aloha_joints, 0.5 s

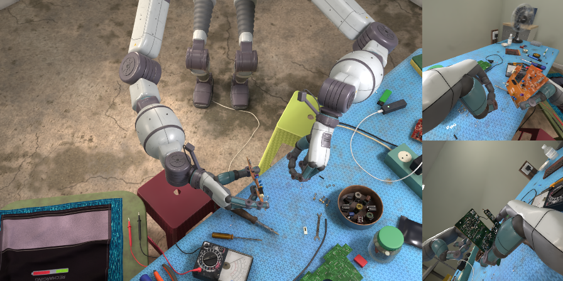R joints 104 11 -49 50 133 -38 1, 1033 140 124, -20 98 -1, 97 20 10, 69, tips 21 -5 154, 21 119 155, 8 49 133. L joints 112 45 -52 85 64 -65 58, 987 232 150, 13 -53 -84, -97 -25 1, 0, tips 24 -47 133, 28 -66 135, 9 -54 85. Torso joints 168. Camera 1746 44 1397, -56 -3 -83, -6 100 0
[1.959, 0.783, -0.902, 1.489, 1.121, -1.137, 1.017, 0.00, 0.024, -0.047, 0.133, 0.028, -0.066, 0.135, 0.009, -0.054, 0.085, 1.822, 0.189, -0.847, 0.878, 2.328, -0.662, 0.019, 0.58, 0.021, -0.005, 0.154, 0.021, 0.119, 0.155, 0.008, 0.049, 0.133, 0.168]

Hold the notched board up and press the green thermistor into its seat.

[1.962, 0.721, -0.950, 1.481, 0.997, -1.111, 1.106, 0.00, 0.025, -0.049, 0.132, 0.028, -0.064, 0.134, 0.009, -0.054, 0.085, 1.821, 0.189, -0.848, 0.880, 2.327, -0.661, 0.020, 0.45, 0.022, 0.028, 0.156, 0.023, 0.086, 0.157, 0.007, 0.049, 0.132, 0.169]
